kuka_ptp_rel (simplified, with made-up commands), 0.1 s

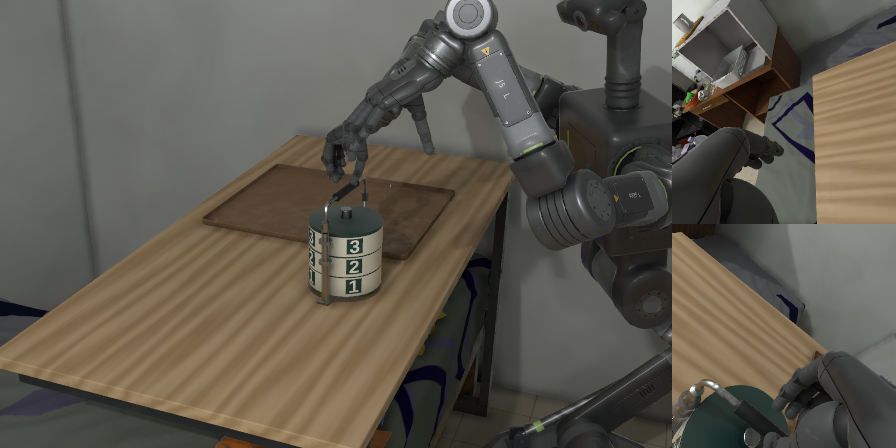R joints 121 17 -99 91 76 -92 97, 555 -49 239, 1 0 -100, 90 -43 1, 20, tips 15 29 125, 21 64 126, 4 64 125, -12 65 122, -27 67 109. L joints 108 44 -42 83 66 -115 26, 525 319 423, 0 0 -100, -100 0 0, 96, tips 15 12 123, 21 -106 124, 4 -106 125, -13 -107 122, -28 -104 102. Torso joints 214. Base. Camera 709 1498 832, -8 -91 -41, -100 9 1

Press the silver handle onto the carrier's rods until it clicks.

R: PTP_REL {A1 -0.08, A2 0.07, A3 -0.04, A4 0.20, A5 -0.08, A6 0.03, A7 0.16}
R: GRIP(9.6)
R: SET_index({index_x 0.0, index_y -1.1, index_z 0.1})
R: SET_ring({ring_x 0.0, ring_y -1.1, ring_z 0.0})
R: SET_little({little_x 0.0, little_y -1.0, little_z 0.0})
